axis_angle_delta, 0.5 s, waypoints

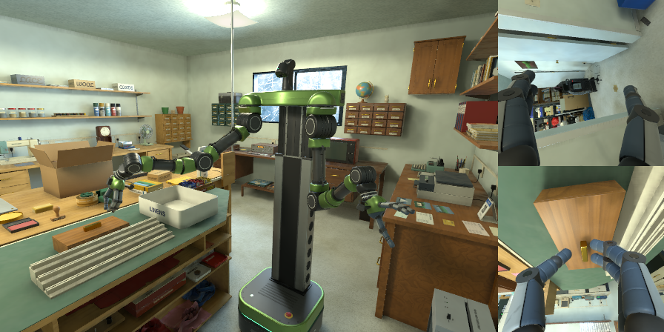R 819 -471 133, 42 2 -91, -5 100 0, 27, tips 0 -23 145, 12 22 147, -12 22 146. L 369 637 196, 55 78 -31, -18 -25 -95, 126, tips 0 75 145, 12 -74 147, -12 -74 147. Base. Camera 1330 721 587, -78 -59 -22, -60 80 1

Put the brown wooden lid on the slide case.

right position: 0.0 0.0 0.0; thumb: 0.0 0.0 0.0; middle: 0.0 0.0 0.0
left position: 0.0 0.0 0.0; rotation: 0.02 -1.00 -0.03 0.1
base: 7.4 -0.6 0.0
